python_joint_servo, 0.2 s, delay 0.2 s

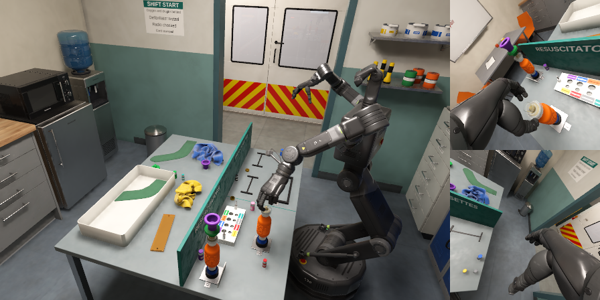R joints 100 38 -59 118 75 -110 71, 415 -131 392, 0 0 -100, 100 0 0, 96, tips 15 -12 123, 21 106 124, 4 106 125, -13 107 122, -28 104 102. L joints 34 141 -73 114 77 -39 84, 126 692 237, 0 0 -100, -14 -99 0, 52, tips 21 -12 124, 22 -81 125, 5 -79 124, -10 -41 57, -22 -40 52. Torso joints 311. Base. Camera -301 1506 1009, 54 -67 -50, -77 -64 3
right.servo_j([1.744, 0.664, -1.036, 2.056, 1.304, -1.924, 1.239])
right.gripper.move(0.096)
right.move_thumb(0.015, -0.012, 0.123)
right.move_index(0.021, 0.106, 0.124)
right.move_middle(0.004, 0.106, 0.125)
right.move_ring(-0.013, 0.107, 0.122)
right.move_little(-0.028, 0.104, 0.102)
left.servo_j([0.590, 2.469, -1.270, 1.990, 1.351, -0.676, 1.463])
left.gripper.move(0.052)
left.move_thumb(0.021, -0.012, 0.124)
left.move_index(0.022, -0.081, 0.125)
left.move_middle(0.005, -0.079, 0.124)
left.move_ring(-0.010, -0.041, 0.057)
left.move_little(-0.022, -0.040, 0.052)
torso.move(0.311)
base.move(0.000, 0.000, 0.000)

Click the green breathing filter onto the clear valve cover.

right.servo_j([1.742, 0.662, -1.038, 2.057, 1.302, -1.923, 1.241])
left.servo_j([0.682, 2.504, -1.192, 1.958, 1.474, -0.805, 1.298])
left.gripper.move(0.054)
left.move_thumb(0.016, -0.012, 0.124)
left.move_index(0.024, -0.082, 0.125)
left.move_middle(0.006, -0.081, 0.125)
left.move_ring(-0.010, -0.040, 0.063)
left.move_little(-0.022, -0.039, 0.058)
